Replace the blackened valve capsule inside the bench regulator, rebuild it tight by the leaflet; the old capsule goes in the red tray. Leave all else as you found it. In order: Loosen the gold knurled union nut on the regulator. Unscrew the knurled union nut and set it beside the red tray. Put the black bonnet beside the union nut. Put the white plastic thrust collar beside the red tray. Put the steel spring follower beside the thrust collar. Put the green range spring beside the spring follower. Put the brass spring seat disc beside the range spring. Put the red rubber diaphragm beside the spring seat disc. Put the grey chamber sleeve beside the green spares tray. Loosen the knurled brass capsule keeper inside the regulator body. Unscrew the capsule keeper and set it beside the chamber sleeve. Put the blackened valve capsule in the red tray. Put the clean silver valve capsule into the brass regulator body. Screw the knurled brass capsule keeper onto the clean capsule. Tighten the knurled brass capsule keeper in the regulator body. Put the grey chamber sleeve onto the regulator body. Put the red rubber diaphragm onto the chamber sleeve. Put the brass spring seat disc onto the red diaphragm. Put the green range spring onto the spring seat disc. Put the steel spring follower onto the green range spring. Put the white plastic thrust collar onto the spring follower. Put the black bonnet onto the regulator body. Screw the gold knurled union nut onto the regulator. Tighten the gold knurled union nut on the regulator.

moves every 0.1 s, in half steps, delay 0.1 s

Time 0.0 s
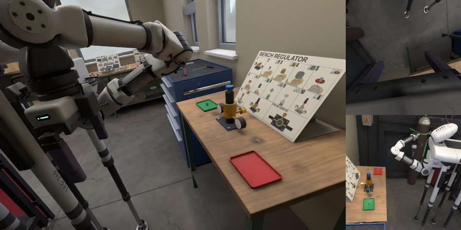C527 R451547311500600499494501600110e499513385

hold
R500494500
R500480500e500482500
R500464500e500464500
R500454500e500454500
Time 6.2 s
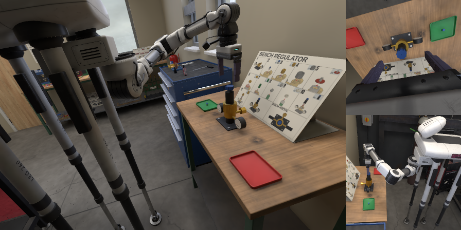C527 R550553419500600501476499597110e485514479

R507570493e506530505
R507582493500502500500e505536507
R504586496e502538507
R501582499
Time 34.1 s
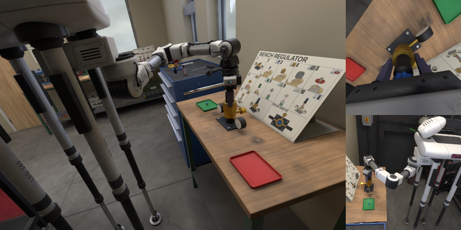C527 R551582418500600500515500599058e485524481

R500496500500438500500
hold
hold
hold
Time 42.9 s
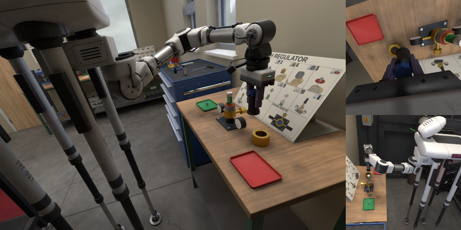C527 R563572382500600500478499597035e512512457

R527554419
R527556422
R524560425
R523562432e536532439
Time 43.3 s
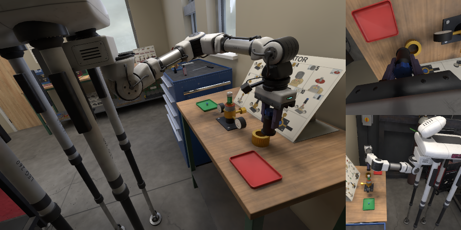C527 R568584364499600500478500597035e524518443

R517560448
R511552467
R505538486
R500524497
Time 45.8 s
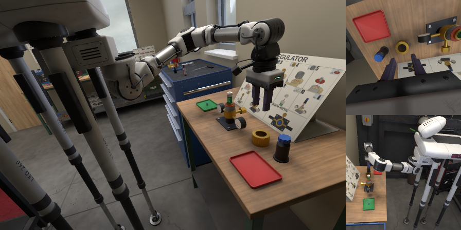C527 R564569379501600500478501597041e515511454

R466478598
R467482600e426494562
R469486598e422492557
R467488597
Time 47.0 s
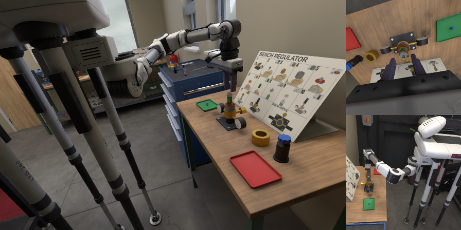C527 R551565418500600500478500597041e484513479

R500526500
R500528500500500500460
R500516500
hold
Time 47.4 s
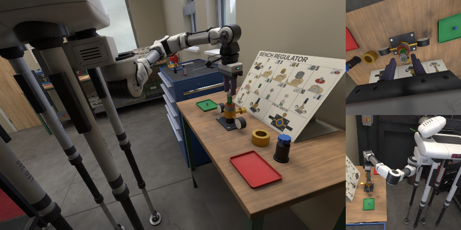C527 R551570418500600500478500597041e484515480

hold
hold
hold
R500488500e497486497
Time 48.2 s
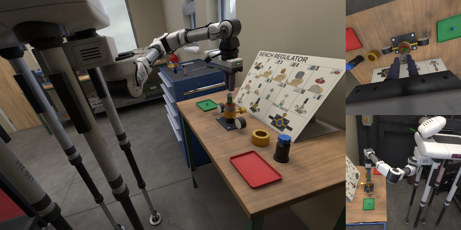C527 R550565415500600500478500597021e484512479

R483546415e548502473
R481560419
R480566420
R482570422
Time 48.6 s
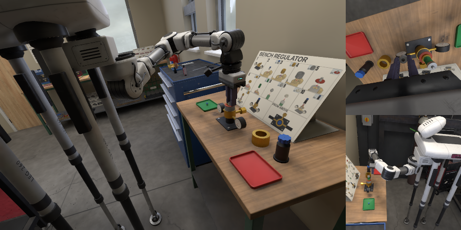C527 R546575397500600501478500597021e495512473

R482574425
R483578429e557526457
R485580433
R487576445
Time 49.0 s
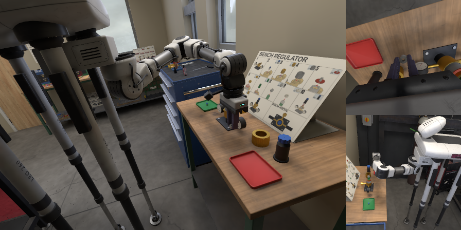C527 R542592380500600500478500597021e507518465

R491570462
R495556479
R497536492
R499518499e503500497
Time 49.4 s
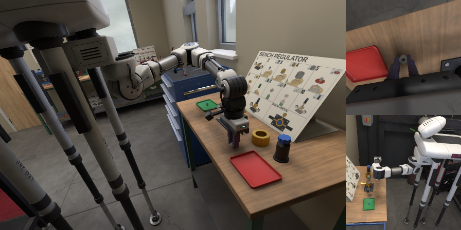C527 R540606373500600500478500597021e515527459

Re501496499
R500502500
hold
hold
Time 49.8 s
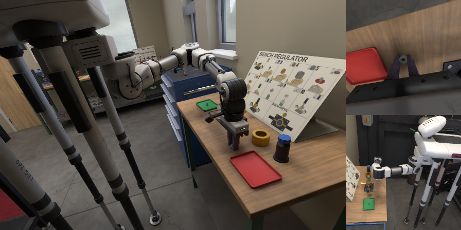C527 R540607373500600500478500597021e516527458

R501502501500500500515
hold
hold
R500502500
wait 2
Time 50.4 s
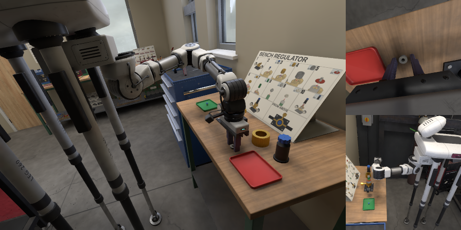C527 R540607373500600500478500597036e516527458

R500492500
R500476500
R502452510500500500508
R506426524
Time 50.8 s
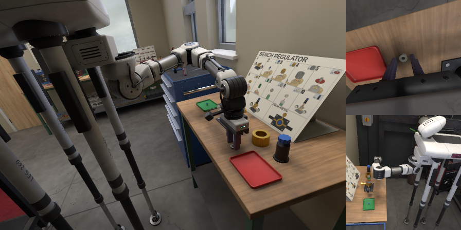C527 R540604373500600500478500597036e516526458

R509410541e461450529
R513410555e450450535
R516414568
R518420575
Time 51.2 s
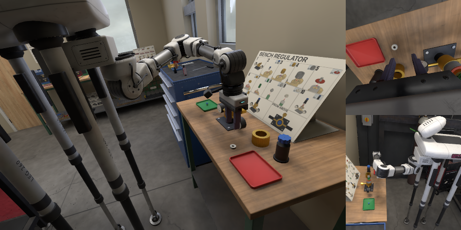C527 R542585383500600500478500597044e507517465

R520426582
R520432588
R521440591e442482531
R521448594e446484527
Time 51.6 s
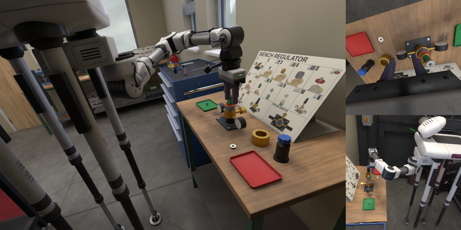C527 R547569401500600499478501598044e494512474

R520470582e459498522
R515500559e473506516
R509516535e486510509
hold
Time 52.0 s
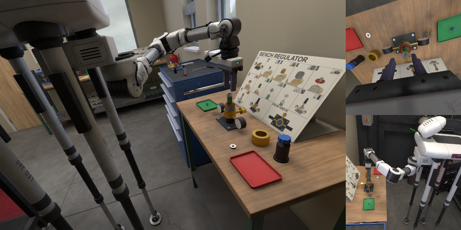C527 R551565417500600500478500597044e485511479

hold
hold
R500514500
R500526500
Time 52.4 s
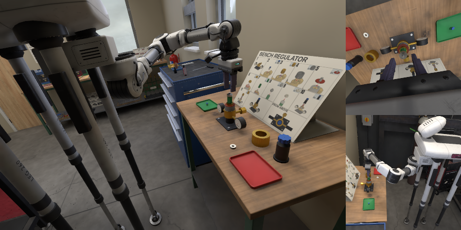C527 R551566418500600500478500597044e484512479

R500532500
R500530500
R501518499
hold
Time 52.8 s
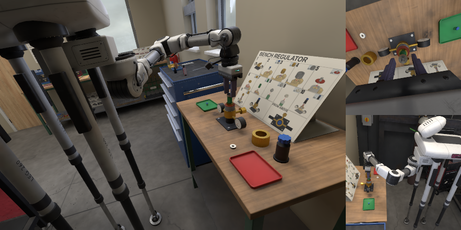C527 R551572418500600500478500597044e484516480

R500500500
R499500501500500500460
R500500500500500500460
R500500500500500500460
hold
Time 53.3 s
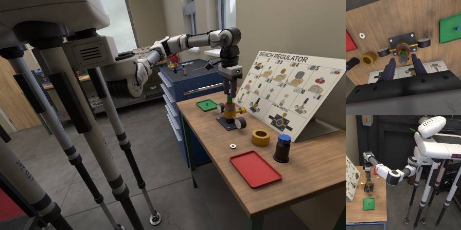C527 R551572418500600500478500597044e485516480

R500500500500500500465
hold
R500496500
R500478500
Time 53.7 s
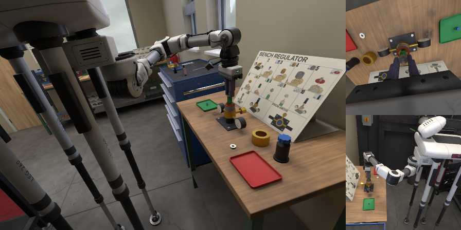C527 R551572418500600500478500597022e485516480

R497464495
R484484467e509480490
R471516436e522488485
R466544424
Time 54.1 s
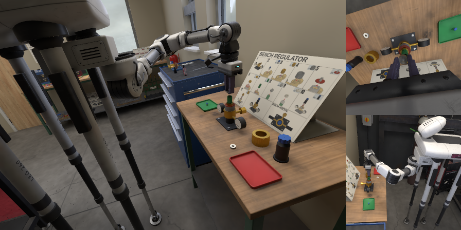C527 R549568415500600500478500597022e485513479

R466562424
R468572428
R469578432
R471584439e547528475
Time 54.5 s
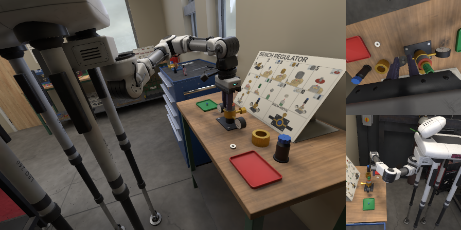C527 R542580398500600500478500597022e494516475

R476586446
R484578461
R489568477
R495548490
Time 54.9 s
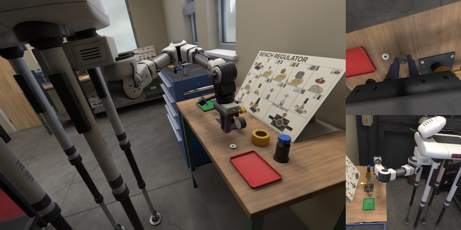C527 R537599387500600500478500597022e503524470

R497528497
R500512500
hold
hold
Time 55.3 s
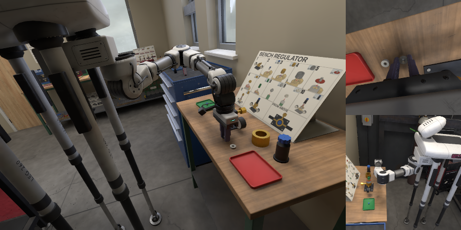C527 R536606386500600500478500597022e505528469

R500502500500500500515
hold
hold
hold
hold
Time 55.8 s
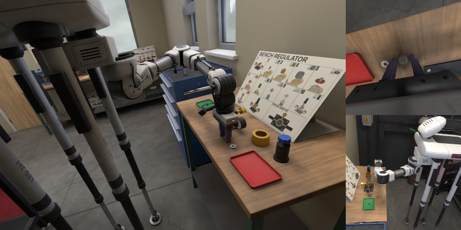C527 R536606386500600500478500597037e505528469

hold
R501486501e499484499
R501464501
R503440508500500500504
R510420525
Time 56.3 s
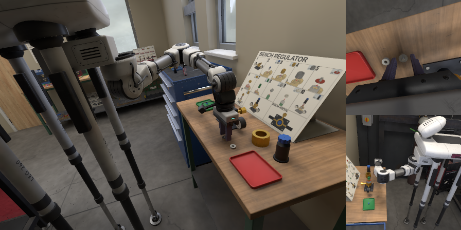C527 R536604386500600500478500597037e505525469

R519412541
R526416555e454458521
R528424565
R532428572
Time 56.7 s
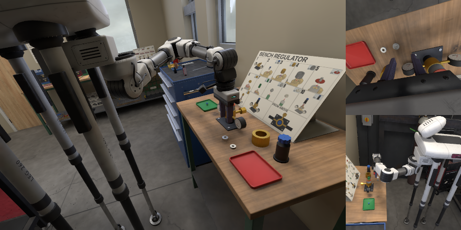C527 R539587392500600500478500597041e496517474

R534436576
R537444579
R532464569
R523492553e482498508
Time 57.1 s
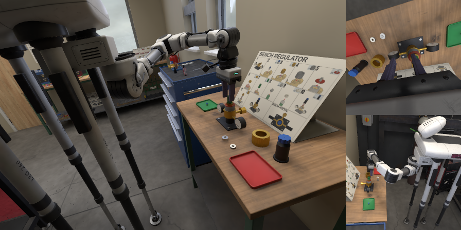C527 R547570410500600500478500597041e487514478

R513508530
R505508512
R501504501
hold
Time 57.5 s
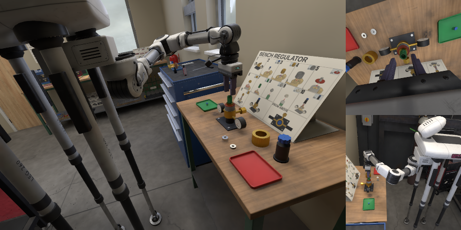C527 R551569418500600500478500597041e484514480

hold
R500516500
R500530500
R500536500
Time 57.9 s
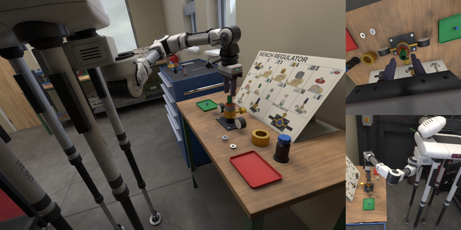C527 R551572418500600500478500597041e484514480

R500534500
R500522500
hold
hold
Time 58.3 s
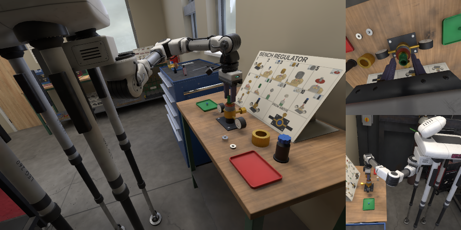C527 R551578418500600500478500597041e485518481

R500498500500500500460
hold
hold
hold
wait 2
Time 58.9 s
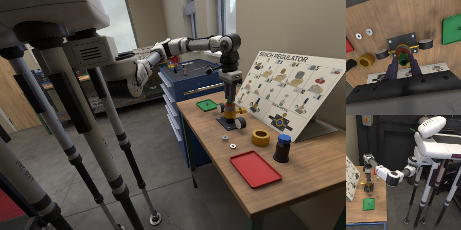C527 R551577418500600500478500597023e485518481

hold
hold
R500496500
R500476500
R496458496e497474495
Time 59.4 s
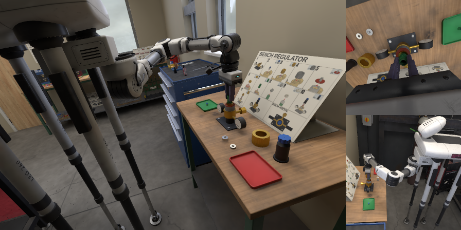C527 R551577418500600500478500597020e485518481

R478470477e497474495
R458496457
R449526446
R449550449
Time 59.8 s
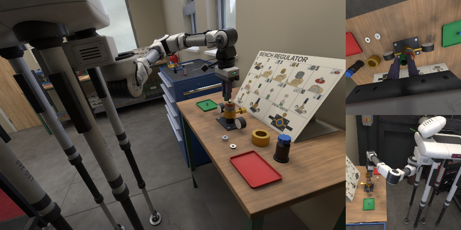C527 R545573411501600501478500597020e484514480

R454564453
R461572460e518524498
R467578468e518528498
R475580474e520532496
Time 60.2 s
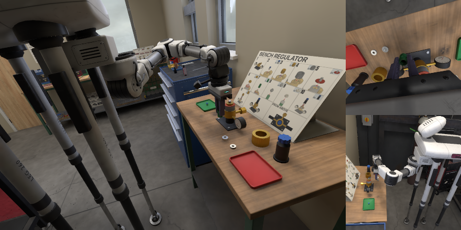C527 R535587402500600500478500597020e488518479

R485572484e518530495
R493560493
R497542497
R499526499
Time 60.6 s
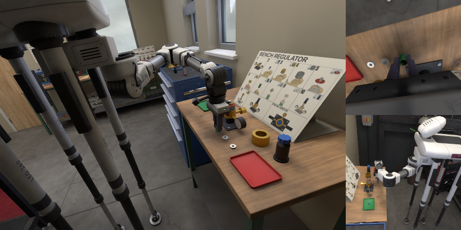C527 R532602399500600500478500597020e491525478

R500512500
hold
hold
R500504500500500500515
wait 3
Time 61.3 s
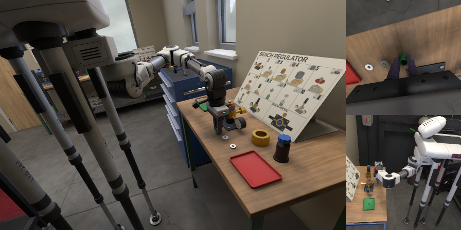C527 R532604399500600500478500597020e492527478

hold
hold
hold
hold
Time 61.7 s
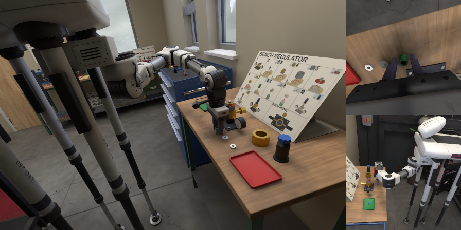C527 R532605399500600500478500597035e492527478

R500484500
R501456501
R506430508500500500513
R518416519e479456503
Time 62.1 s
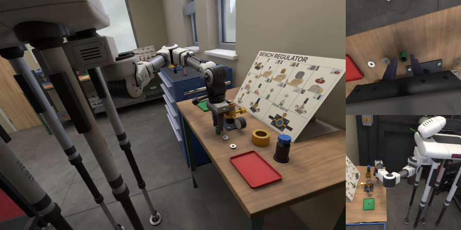C527 R532598399500600500478500597035e491525479

R533414532e476456503
R545420546
R555430555
R560444562
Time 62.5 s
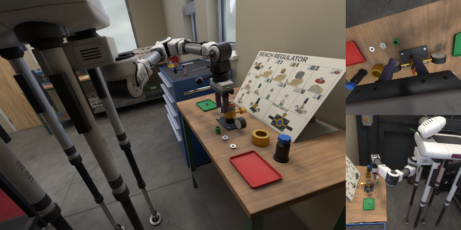C527 R540580407501600500478500597048e486517480

R553470555
R539502538e503504500
R524516521e503504500
R509510508
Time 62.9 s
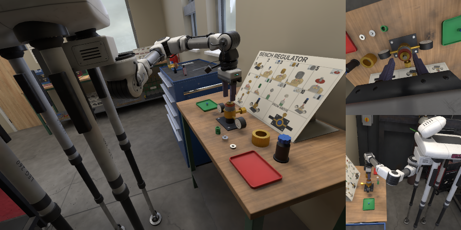C527 R550576417500600500478500597048e484516480

hold
R500500500
hold
R500508500
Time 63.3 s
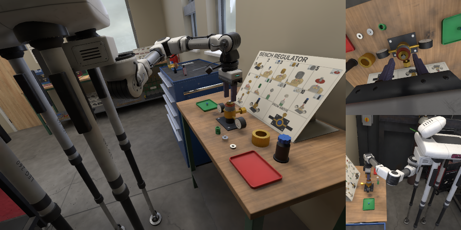C527 R551576418501600500478500597048e485516480

R500518500
R500526500
R500528500
R499522499
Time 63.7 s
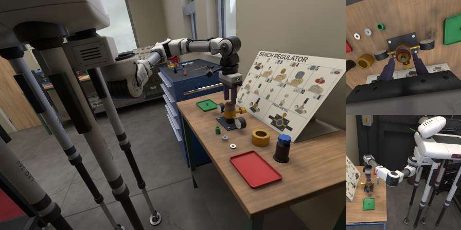C527 R551581418500600500478500597048e485518481

hold
hold
R500500500500500500460
R501500501500500500460
R501500501500500500460
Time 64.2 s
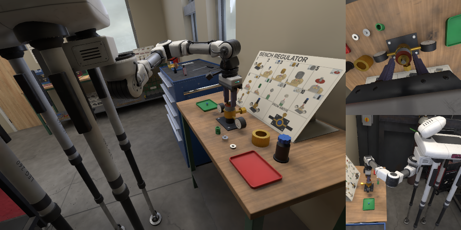C527 R551583418500600500478500597048e485520481

hold
hold
R499500499500500500463
hold
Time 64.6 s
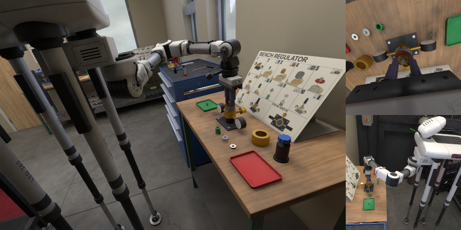C527 R551583418500600500478500597028e485520481

hold
R500494500
R501468501
R494446500e493470496
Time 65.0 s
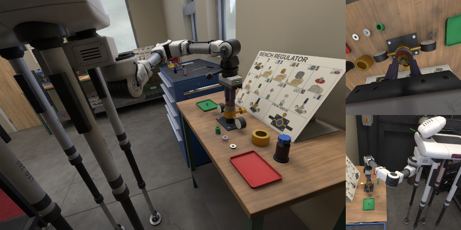C527 R551581417500600500478500597028e485520481

R464466492e478474504
R433504485e463492515
R423546484
R428574484
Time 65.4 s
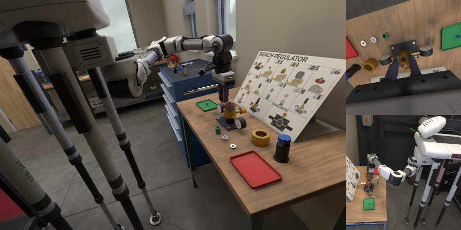C527 R541578416501600501478500597028e480516482

R443592486
R456596490e492538509
R471588493
R484574497
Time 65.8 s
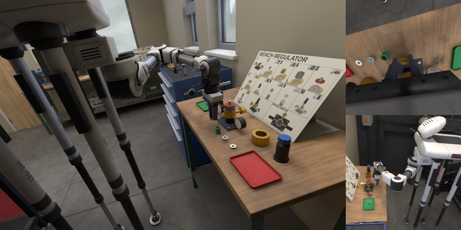C527 R530598413500600500478500597028e476524485

R494550497
R499530499
hold
hold
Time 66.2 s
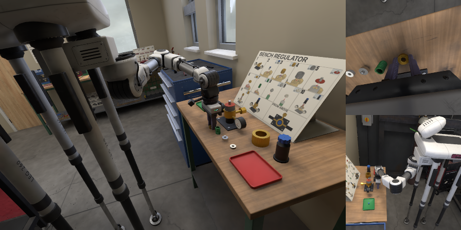C527 R528607413500600500478500597028e477530486

R500502500
hold
R500502500500500500515
hold
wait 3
